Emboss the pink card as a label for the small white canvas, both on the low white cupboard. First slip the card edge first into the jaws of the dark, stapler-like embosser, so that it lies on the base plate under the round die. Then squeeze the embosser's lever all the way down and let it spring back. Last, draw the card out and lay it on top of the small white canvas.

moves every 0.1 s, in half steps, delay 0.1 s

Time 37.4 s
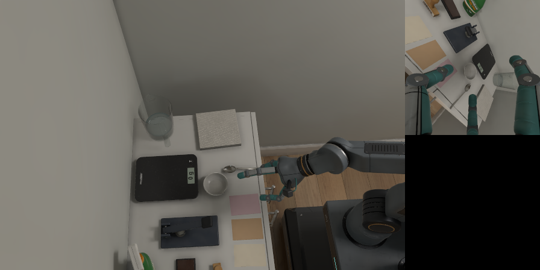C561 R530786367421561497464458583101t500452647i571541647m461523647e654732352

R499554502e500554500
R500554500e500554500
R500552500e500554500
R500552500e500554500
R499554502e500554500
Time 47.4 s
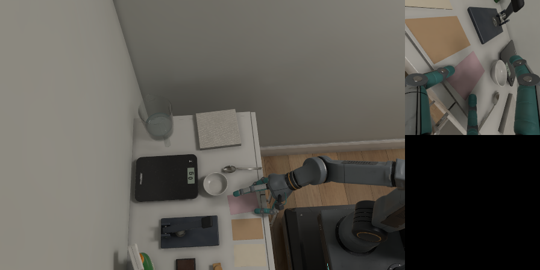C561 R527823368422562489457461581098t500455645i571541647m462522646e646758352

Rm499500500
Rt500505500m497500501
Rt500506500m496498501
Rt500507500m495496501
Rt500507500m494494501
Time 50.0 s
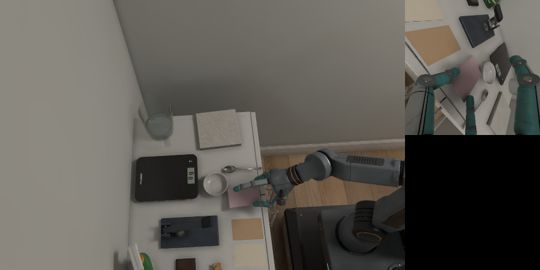C561 R527812368422562489457459581095t500465648i571541647m455520647e649758351

R463498460503502502500
R446498439505504504500
R427498418505504504500
R415496404506504505500
R415496401506504505500
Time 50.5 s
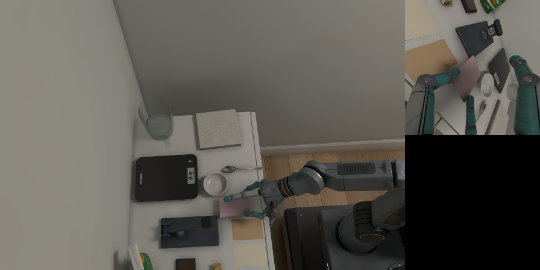C561 R518812358421561493459457580095t500465648i571541647m454520647e645757355

R421494406505504507500
R441494427
R459494449502502504500
R477496471
hold
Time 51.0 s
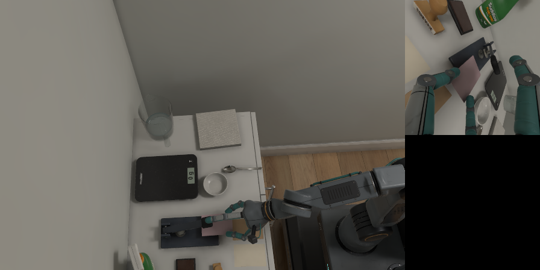C561 R504812343420560497462453580095t500465648i571541647m454520647e631757356

R495500496500500503500
hold
hold
hold
hold
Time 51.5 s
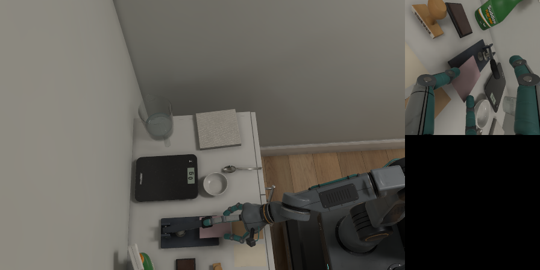C561 R503812342419558497463452580095t500465648i571541647m454520647e630757356

R492502501
R479506501
R457516499500498500500
R440522498
R430524498500498500500
R429520499500498500500
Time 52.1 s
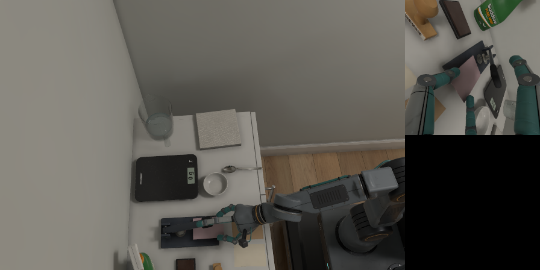C561 R496814342419559497462452579095t500465648i571541647m454520647e624757355

R434514499
R443508498
R451506497
R458508498
R472512500
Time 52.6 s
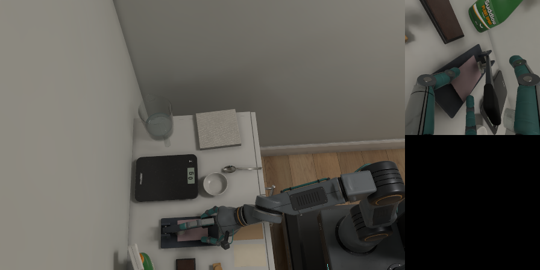C561 R484817341419559496461452579095t500465648i571541647m454520647e611759354

R484514500
hold
R497506500
hold
hold
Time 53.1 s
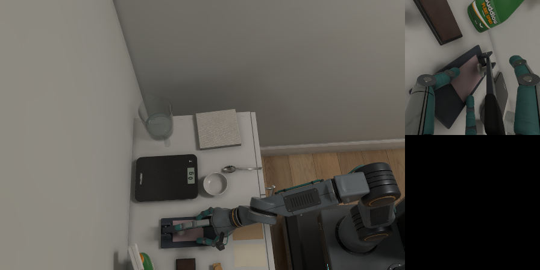C561 R481819341419559496461452579095t500465648i571541647m455520647e607760353

hold
Rt500489500m509503499
Rt500487500m511504499
Rt500487500m512504499
Rt500485499m504502499
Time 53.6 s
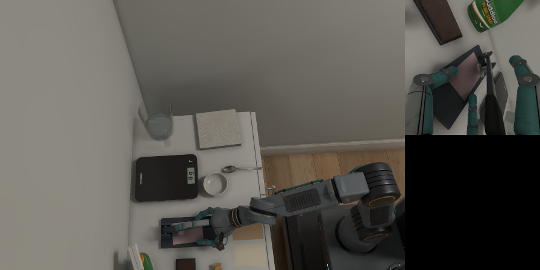C561 R481819341419559496462452579095t500459647i571541647m464523646e607761353

Rt500485499m498499500
Rt500484499m495498500
Rt500485500
R500504500501500498500t500487501m497499500
Rt500493502
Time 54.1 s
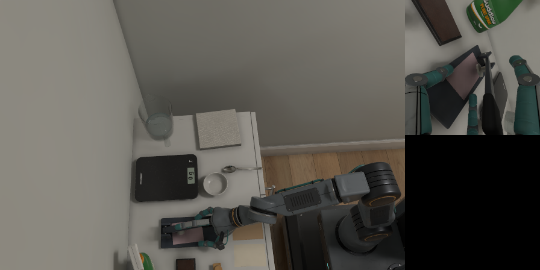C561 R481819341419558496462453579100t500452646i571541647m463522646e607760353

Rt500497503
Rt500500503
Rt500502503
Rt500502502
hold
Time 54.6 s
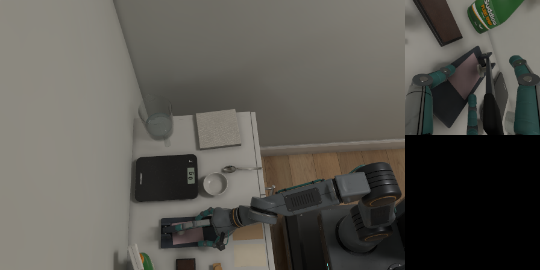C561 R481819341419559495461453579097t500456649i571541647m462522646e607760353

R496500505
R499490504
R501470506500502500500t500498500
R505444504498504499500
R513416503494506498500
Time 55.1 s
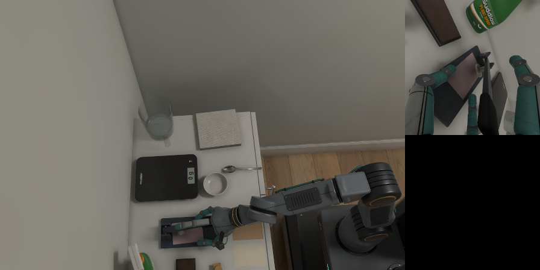C561 R481816341419559496462453579097t500456650i571541647m462522646e607760353

R519394502491508495500
R522388515489510494500
R518398538489508494500
R513434554491506495500
R509478559
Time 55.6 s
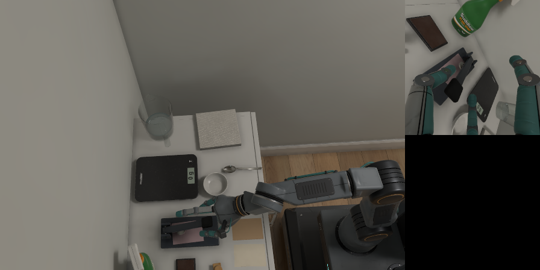C561 R485797345421562497465459584097t500456650i571541647m462522646e612759354

R511520547
R516546531
R522560515
R523566506
R520562503
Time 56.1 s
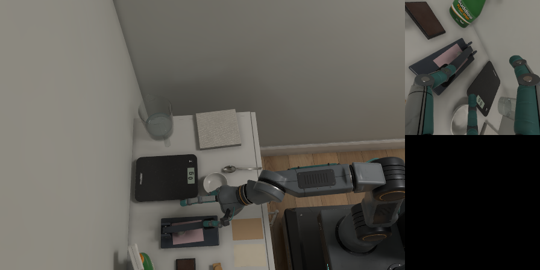C561 R488802352421562496465461585097t500456650i571541647m462522646e615758356

R516554502
R512544502
R509534502
R504524501
hold
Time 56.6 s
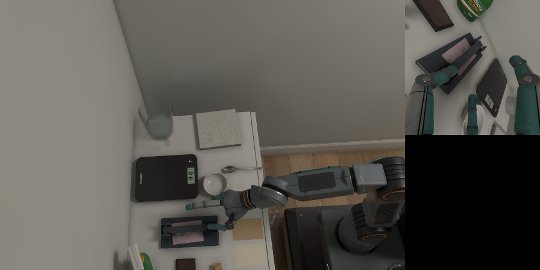C561 R490811352421561496466461586095t500459649i571541647m462522646e617758356

hold
hold
hold
R498508506t500495501
R495496506
R491474505
